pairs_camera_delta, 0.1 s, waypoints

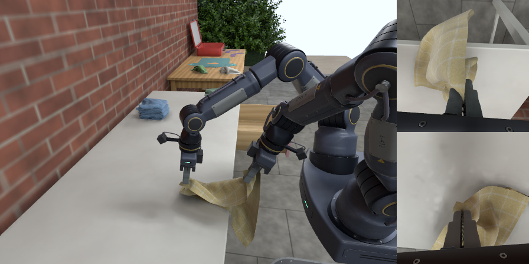R -41 158 856, -10 88 46, -1 -46 89, 2. L 147 136 767, -38 77 51, -23 45 -86, 2. Base. Camera 1457, -3 -89 -46

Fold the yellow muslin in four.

R: position x=+2 y=+1 z=+1 rotation rx=-0.1 ry=+0.1 rz=-0.2 grip=+1 | L: position x=+0 y=+0 z=+0 rotation rx=-0.1 ry=+0.0 rz=+0.0 grip=+1 | base forward=+0 left=+0 turn_left=+0.0
